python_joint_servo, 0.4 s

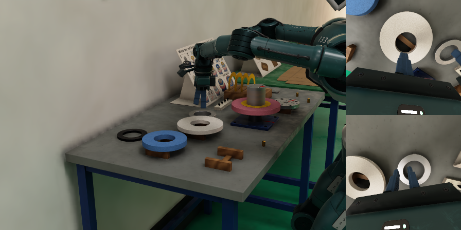R joints 96 30 -110 71 -83 65 27, 604 -190 88, 18 5 -98, 23 -97 -1, 22. L joints 101 0 -113 61 -68 75 69, 536 -26 123, 0 -2 -100, 22 -98 2, 0. Torso joints 420. Base. Camera 173 1563 620, 28 -91 -31, -96 -28 -3
right.servo_j([1.671, 0.522, -1.928, 1.235, -1.456, 1.141, 0.470])
right.gripper.move(0.022)
left.servo_j([1.767, 0.000, -1.979, 1.067, -1.185, 1.304, 1.198])
left.gripper.move(0.000)
torso.move(0.420)
base.move(0.000, 0.000, 0.000)

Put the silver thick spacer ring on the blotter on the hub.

right.servo_j([1.648, 0.358, -1.889, 0.971, -1.314, 1.358, 0.323])
right.gripper.move(0.001)
left.servo_j([1.696, -0.060, -1.981, 0.861, -1.185, 1.317, 1.107])
